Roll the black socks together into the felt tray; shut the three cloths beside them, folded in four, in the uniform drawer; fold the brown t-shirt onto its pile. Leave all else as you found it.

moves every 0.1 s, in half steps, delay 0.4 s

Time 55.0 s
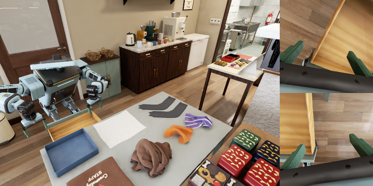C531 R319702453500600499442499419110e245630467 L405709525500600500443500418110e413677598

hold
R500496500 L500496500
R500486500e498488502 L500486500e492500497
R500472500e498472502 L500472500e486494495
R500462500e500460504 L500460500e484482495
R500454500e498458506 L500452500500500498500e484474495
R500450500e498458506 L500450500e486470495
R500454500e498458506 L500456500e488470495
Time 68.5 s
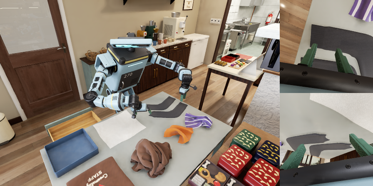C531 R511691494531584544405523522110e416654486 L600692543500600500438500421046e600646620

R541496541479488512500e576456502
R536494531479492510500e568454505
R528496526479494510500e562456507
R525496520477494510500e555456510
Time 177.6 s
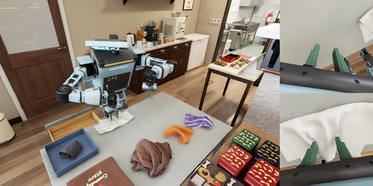C531 R450701489501600500422500438044e376631470 L518674521500600500400500509030e570627575

R465486489500492500500 L424522494500476500500
R461486487500490500495e457484511 L422522494500472500497e456510451
R459486487500490500500 L422524496500470500500
R455486487500490500495 L422524496498472500497
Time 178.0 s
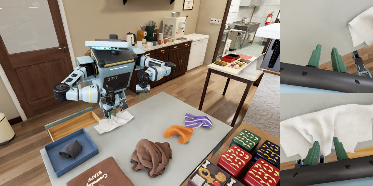C531 R446696487500600500424500436030e370629471 L504678519500600500400500496023e563630565

R455488489500488500500 L424524496498472502500
R459490487500490500496 L428522497500472502497
R463490489500490500500 L436520497500476500500
R465492489500492500495 L444518498500478500497
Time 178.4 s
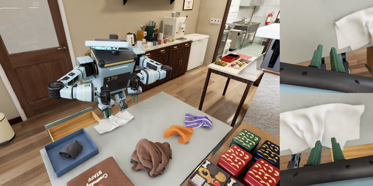C531 R439693485501600500428500431025e363626473 L489682518501600501403501477020e555632557

R471494492500494502500 L454514497500482500500
R478494494500494502500 L466512497500488500500
L482506499500494500500
R498500500
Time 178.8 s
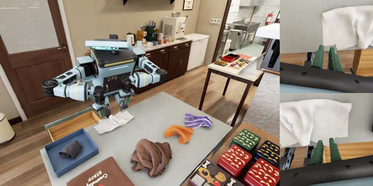C531 R428690482501600500434500425011e350625478 L472688517500600500410501456011e542637547

hold
hold
hold
R502514500500508500503 L498514498500496500503
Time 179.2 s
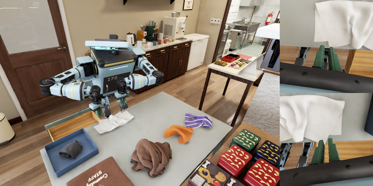C531 R424690481500600500437500423011e348625480 L466690517501600501414501449011e537638544

R506530502500516500497 L494530494500492500497e494510500
R508542505502522500500 L491542489500488500500
R508548505500526500492 L491548487500484500494
R508552505500526500500e515516493 L489552487500486500500
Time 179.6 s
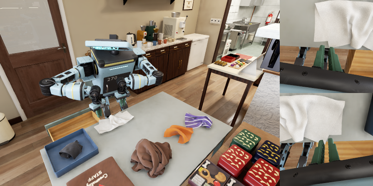C531 R424690481500600500437500423011e348625479 L466690517501600500414501449011e537638545

R508550505500524500495 L491550487498486500495
R506544504500520500500 L493544491498488502500
R504536504500514500500 L494536494500494502500
R502526502 L496528496500498500500
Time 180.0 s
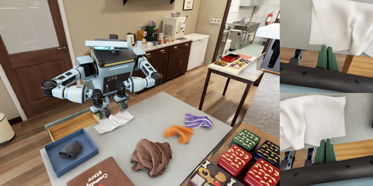C531 R426700482500600500424500435002e351629478 L464700514501600501420501440002e534644544

R500520500 L498522500
R500514500 L500514500
R500510500 L502508500
R498506496500498500500 L504506502
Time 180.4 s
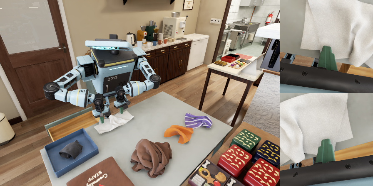C531 R427709483500600500416500446000e354633477 L463709512500600500424500435000e532649545

R497504490500494500500 L508506503500504500500
R495504482500490500500 L516506505500508500500
R492504475500486500500 L521506508500510500500
R488504469500484500500 L525506510500514498500
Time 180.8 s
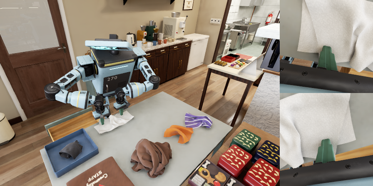C531 R427711483500600500416500446000e354634477 L463711512500600500424500435000e532650545

R489504465498482500500 L529506510502516498500
R489504465498480500500 L531506510502516498500e525490510
R489504465500480500500 L531506510500514498500e525488510
R488504469500482500500 L527506510500514498500
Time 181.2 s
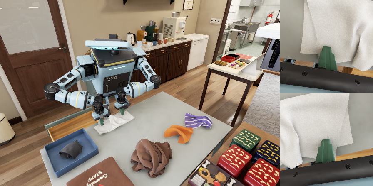C531 R426711479500600500421501439000e352633478 L465711514499600499420499440000e535649547

R488504471498484500500 L523506510502512500500
R492504477498488500500 L519506507502508500500
R495502486500494500514 L516504505500506498514
R497492490500498500509 L510494503500504498509
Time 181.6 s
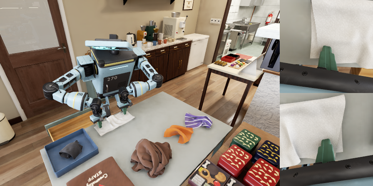C531 R424711473500600500430501429000e351632478 L470711515500600499414500448000e539648548

R496480494500498500511 L506482500502500498516
R500462498e494480502 L502462500
R500448500500500500513e494474502 L500446500500500500525
R500440502 L502440500
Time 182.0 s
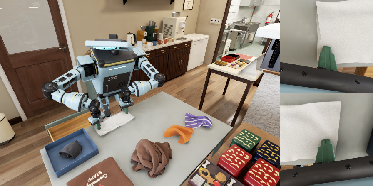C531 R423711469501600500436501423013e350632479 L474711517500600499411499455000e543647550

R500440500500500502508 L500442500500500500508
R500450500 L500452500
R500464500500500500500 L500464500
R500480500 L500478500
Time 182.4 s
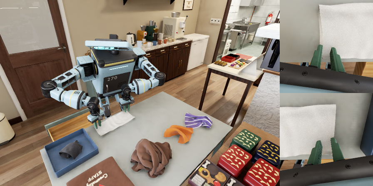C531 R423702468501600500437501423025e348627480 L474702517500600500411500455025e544641549

hold
hold
hold
R517502513 L518494503
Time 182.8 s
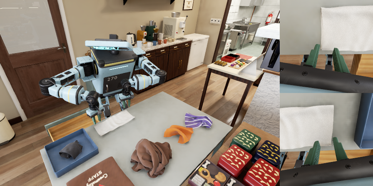C531 R422692468501600500437500423033e347624480 L474692517500600500411500455033e544637549

R536504527500502500500 L537484511
R551504538500504500500 L551476516500502500500e544478529
R559506545500504500500 L561472517
R568506551500506500500e573500469 L569470519
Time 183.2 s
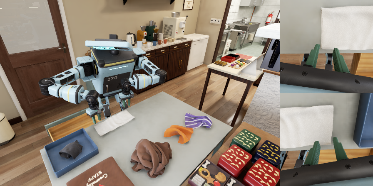C531 R423692469500600500436500423033e347625480 L475692517500600500411500455033e544637549

R576506556500506500503 L573470522502502500500
R582506558500506500500 L573470520
R584508562502506500500 L573472520
R584508562500506500500e602510484 L575474518
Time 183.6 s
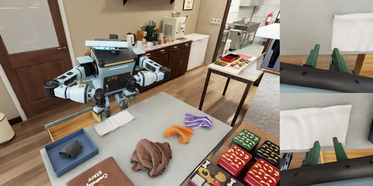C531 R434693478500600500434500425033e356626475 L487686521500600500410500456033e553633555

R582510562500504500500e603508492 L579476518500500498503
R578510558500504500500e598510499 L585478518
R572510554500506498500e592514507 L587478519500500500500
R563510549500506498500e577514510 L591478519
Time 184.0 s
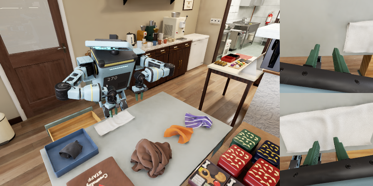C531 R453694491500600500431500428036e377627469 L503680525500600500410500456033e565630567

R553512540e565512511 L593478519500500500504
R540514531502502500500 L591478517
R528514524502504500500 L585482516
R519516513500502500500 L575482514
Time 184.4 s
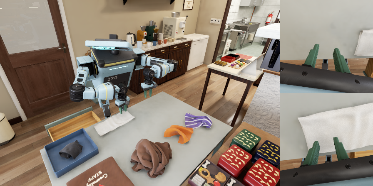C531 R469697503500600500428500431036e399630469 L522675529500600500410500457036e574626582

R511524509498500500500 L567484513500500498504e509486545
R508530507 L555488510
R506532504 L544490507
R504530502 L524496504
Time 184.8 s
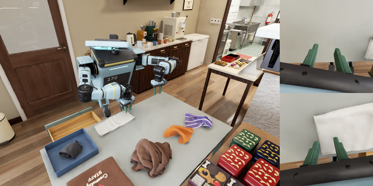C531 R478699510500600500426500432036e411632471 L541670533500600500410500457040e579624598

R502526502500500502500
R500522502
R500518500
R500514500
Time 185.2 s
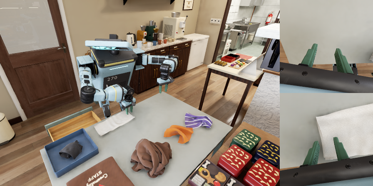C531 R479707511500600499426500432036e414637473 L552667535500600500410500457044e581622606

R500510500
R500506500
hold
hold
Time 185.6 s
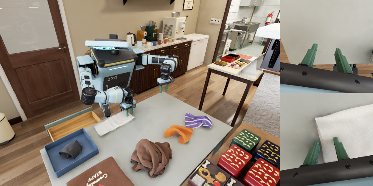C531 R479711511499600499426499432036e415640474 L552667535500600500410500457044e581622606

hold
R498502498500500500496
R496502496500500500491
R494502496
R494502496500500498496
R494502496
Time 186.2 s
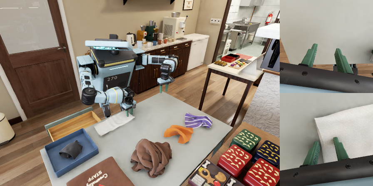C531 R479711511499600499426499432032e415640474 L552667535500600500410500457044e581622606

R492502493500500500496
R492502493
R494502496500500502495
R494502496
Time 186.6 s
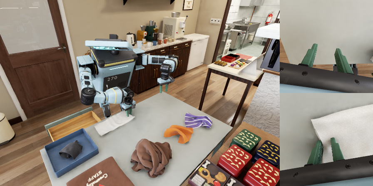C531 R479711510500600499426499432023e414640473 L552667535500600500410500457044e581622606

R494502494500500500496
R492502493
R492502493500500500497 L500500500
R494502496
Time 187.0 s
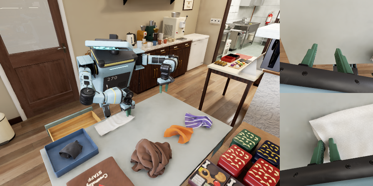C531 R477711509499600499427499432014e412640473 L552667535500600500410500457044e581622606

R494502496
R492502493
R492502493
hold
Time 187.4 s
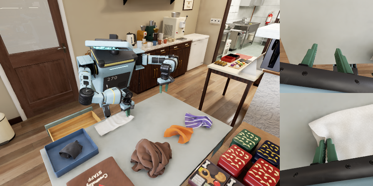C531 R476711508500600499427499432006e411639472 L552667535500600500410500457044e581622606

hold
hold
hold
R496492496
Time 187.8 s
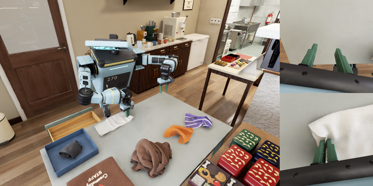C531 R475711507500600499427499432006e409639472 L552667535500600500410500457044e581622606

R492480493e492482493
R492468493500500500495e487474491
R490460493e486474493
R491458491
R492460493502500498500
R494466494
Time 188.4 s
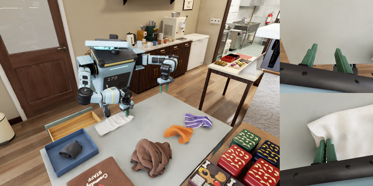C531 R474708507500600499427499432003e408636471 L552667535500600500410500457044e581623606

R494476496
R496486498
hold
hold
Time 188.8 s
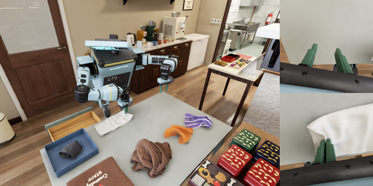C531 R472699505501600500427501432002e404631470 L552667535500600500410500457044e581622606

hold
hold
hold
hold
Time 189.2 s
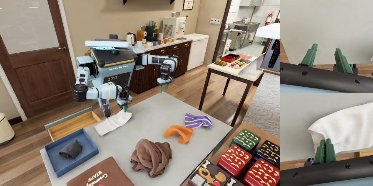C531 R472697505501600500427500432002e404630470 L552667535500600500410500457044e581622606

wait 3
R502508500
R502518502
R502524502
R502528502
R504530502498500502500
R504532502
R504530502
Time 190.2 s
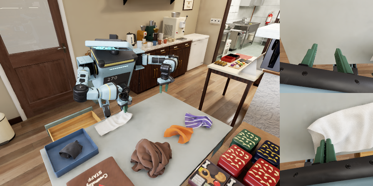C531 R472699505500600500427500432002e404632470 L552667535500600500410500457044e581622606

R504528504e512510505
R506520504
R506512504498500500514
R506506506500500502507
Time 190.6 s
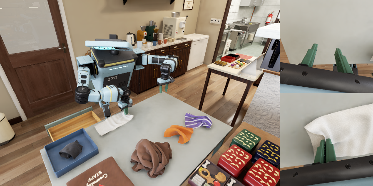C531 R473705505500600499427499432002e406635471 L552667535500600500410500457044e581622606

R506502506500500502511
R508500507
R510500507498500502519
R510500507
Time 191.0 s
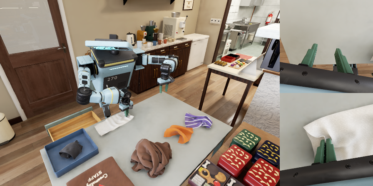C531 R474710506499600499427499432014e409638472 L552667535500600500410500457044e581622606

R509500509498500500509
R508500507
R506500504500500502500
R504500502
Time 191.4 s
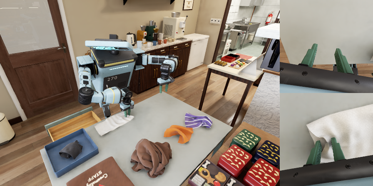C531 R476710508498600498427497432028e411638472 L552667535501600500410500457044e581622606

hold
hold
R496500498500500500495
R496500498498500502490
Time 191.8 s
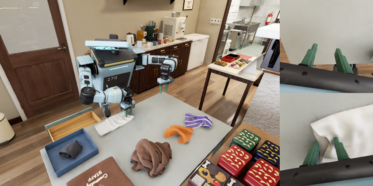C531 R477710509497600497427496432037e414638473 L552667535500600500410500457044e581622606

R496498496
R496498496498500502500
R498502498
R500506500
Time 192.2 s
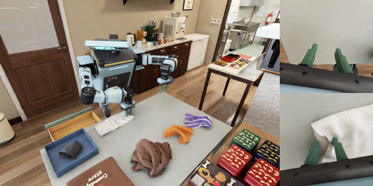C531 R477710509497600497427495432027e414638473 L552667535500600500410500457044e581622606

R500508500
R500508500
R500506500
hold
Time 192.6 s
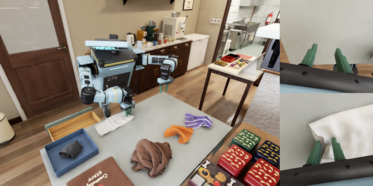C531 R477710508496600496427494432027e414638473 L552667535500600500410500457044e581622606

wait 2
R498504500500500502496
R496504498498500502493
R496504496
R494502496498500502496
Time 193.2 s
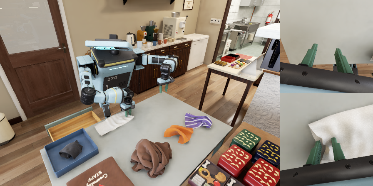C531 R477711508496600496427494432026e414638473 L552667535500600500410500457044e581622606

R494502496
R496502496500500502496
R496502496
R496502496498502502497
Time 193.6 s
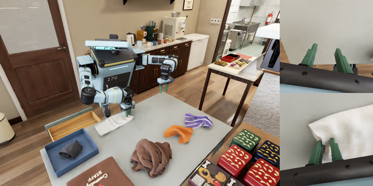C531 R476711508495600495427493432016e414638473 L552667535500600500410500457044e581622606

R496502496
R496502498498500502497
R494502498
R496504498
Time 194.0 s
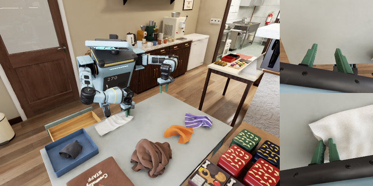C531 R475711507494600494426492433008e413638473 L552667535500600500410500457044e581622606

R496504496500500502500
R496506496
R496506498
hold
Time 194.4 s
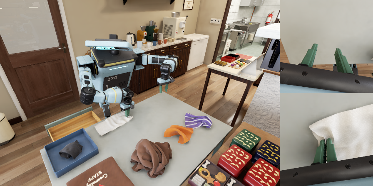C531 R475711507494600494427491433004e413638473 L552667535500600500410500457044e581622606

hold
hold
hold
R504504502498500502508
R506500504496500504519
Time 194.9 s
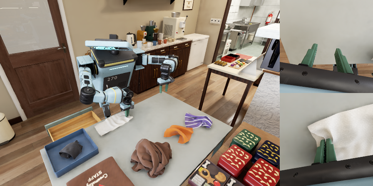C531 R474711506493600493427490433003e413638473 L552667535500600500410500457044e581622606

R509496509496500504500
R511492509496500504515
R509492509498500504500
R506496506498500502500
R504500502
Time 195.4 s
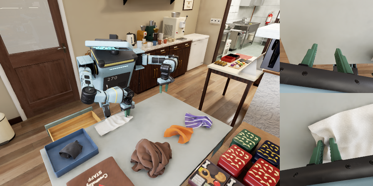C531 R475710507491599491427487433022e416637474 L552667535500600500410500457044e581622606

R500504500
R500506500
R500504500500500502508
R498502498
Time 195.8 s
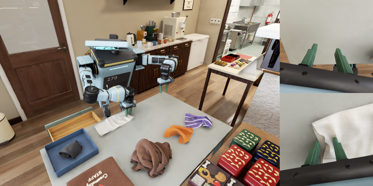C531 R477709509489599489427485433032e419637475 L552667535501600500410500457044e581622606

R496502498500500500509
R494500496502500498500
R492500493502500498507e486492493
R491500491502500498500
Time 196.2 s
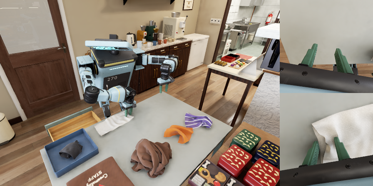C531 R477710508488599489427484433040e419637475 L552667535500600500410500457044e581622606

R490500493502500498508
R492498495502500498500
R494500496502500496500
R498502496502500496500
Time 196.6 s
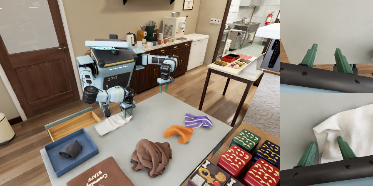C531 R475710507490599490427486433054e418637474 L552667535500600500410500457044e581622606

R500504498504500496500
R500504500506500494500
R500506502507500492500
R500506500507500492500
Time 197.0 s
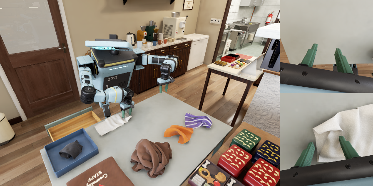C531 R474710506492599492427488433062e414636473 L552667535500600500410500457044e581622606

R500504500504500494500
hold
hold
hold
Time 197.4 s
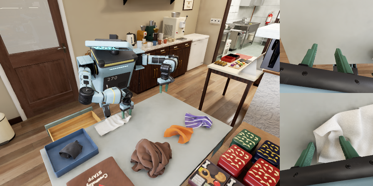C531 R474711506497600497426495433062e410638472 L552667535500600500410500457044e581622606

R498502498500500500495
R496502498500500500491
R496502496
R496502496500500500496
R496502496
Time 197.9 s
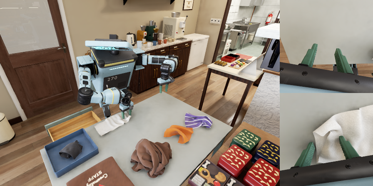C531 R474711506498600497426497432062e409638472 L552667535500600500410500457044e581622606

R496502498500500500496
R496502498
R496502496500500502495
R494502496
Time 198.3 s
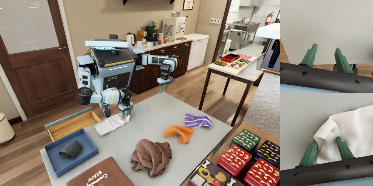C531 R473711505498600497426496432049e408638472 L552667535500600500410500457044e581622606

R496502498500500500496
R496502498500500500500
R496502498
hold
